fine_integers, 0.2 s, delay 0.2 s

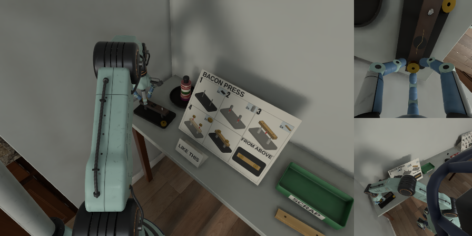R 542 281 85, 0 0 -100, -92 39 0, 35, tips 0 -26 146, 22 13 146, -22 13 147. Base. Camera -71 -189 811, 59 29 -76, 43 -90 -1
54224,28126,8504,-17353,26174,-20,3486,0,-2561,14644,2191,1256,14649,-2190,1291,14683,0,0,0

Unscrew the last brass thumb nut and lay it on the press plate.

54225,28141,8492,-3247,31233,-30,3563,0,-2633,14649,2225,1287,14647,-2184,1298,14674,-12,25,0
